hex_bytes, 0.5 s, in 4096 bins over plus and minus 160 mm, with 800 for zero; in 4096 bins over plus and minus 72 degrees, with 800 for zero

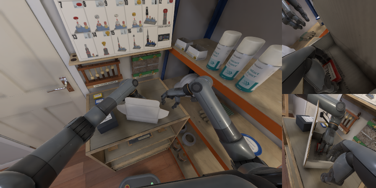R 170 496 376, -12 98 -13, -83 -3 56, 44, tips 17 16 123, 26 77 124, 6 77 124, -13 40 67. L 1 618 416, -2 99 -13, -98 1 21, 65, tips 17 -8 123, 27 -89 124, 6 -89 124, -14 -43 56. Base. Head -7 47. Camera 653, 0 73 68, 100 0 0

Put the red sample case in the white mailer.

8008008008008008008978008008008008008008008008008008008007F980382F8008008007A97F386680C8007D67FF8007D7808800800800800800800800800
